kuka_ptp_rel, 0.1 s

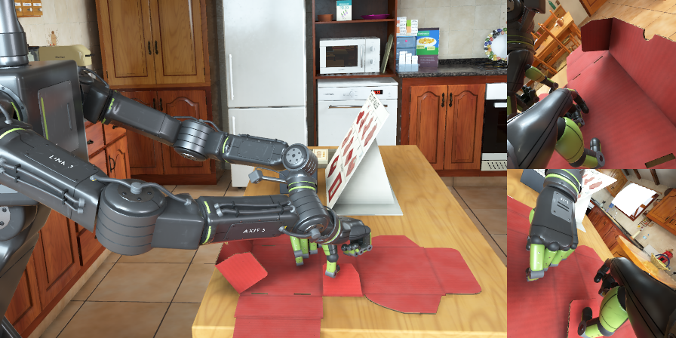R joints 66 22 -76 55 104 -33 -43, 651 -45 36, 18 25 -95, 56 77 31, 30, tips 16 15 107, 16 77 108, 6 43 74, -10 40 66, -22 39 60. L joints 61 17 -62 54 90 -68 -65, 561 47 -1, 2 -1 -100, -2 100 -1, 29, tips 15 -16 107, 16 -78 108, 6 -44 75, -10 -40 66, -21 -39 60. Torso joints 472. Base. Camera 545 -1081 518, -6 96 -27, 100 5 -4

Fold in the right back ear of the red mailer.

R: PTP_REL {A1 -0.23, A2 -1.23, A3 0.03, A4 -1.74, A5 -0.08, A6 -0.37, A7 -0.48}
L: GRIP(34.3)
